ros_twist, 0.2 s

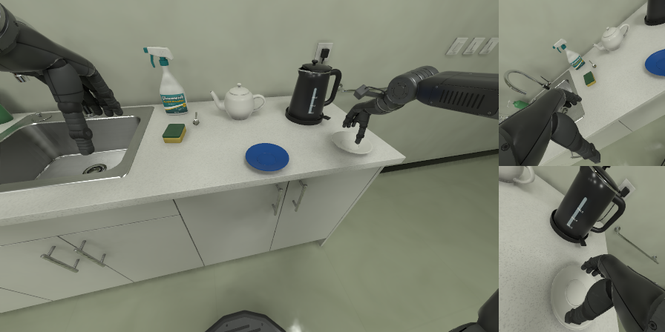R 576 -507 980, 0 0 -100, 97 -25 0, 89, tips 15 -5 124, 21 99 125, 4 99 125, -12 99 122, -28 99 105. L 433 157 1156, 0 0 -100, -100 0 0, 96, tips 15 12 123, 21 -106 124, 4 -106 125, -13 -107 122, -28 -104 102. Camera 137 -20 1306, 71 -18 -69, -22 -98 3

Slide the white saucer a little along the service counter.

right_twist: {linear: {x: -0.050, y: -0.195, z: -0.018}, angular: {x: 0.01, y: 0.00, z: -0.32}}
right_gripper: {position: 0.088}
right_thumb: {thumb_x: 0.000, thumb_y: 0.000, thumb_z: 0.000}
right_index: {index_x: 0.000, index_y: 0.000, index_z: 0.000}
right_middle: {middle_x: 0.000, middle_y: 0.000, middle_z: 0.000}
right_ring: {ring_x: 0.000, ring_y: 0.000, ring_z: 0.000}
right_little: {little_x: 0.000, little_y: 0.000, little_z: 0.000}
left_twist: {linear: {x: 0.000, y: -0.002, z: 0.000}, angular: {x: 0.00, y: 0.00, z: 0.00}}
left_gripper: {position: 0.096}
left_thumb: {thumb_x: 0.000, thumb_y: 0.000, thumb_z: 0.000}
left_index: {index_x: 0.000, index_y: 0.000, index_z: 0.000}
left_middle: {middle_x: 0.000, middle_y: 0.000, middle_z: 0.000}
left_ring: {ring_x: 0.000, ring_y: 0.000, ring_z: 0.000}
left_little: {little_x: 0.000, little_y: 0.000, little_z: 0.000}
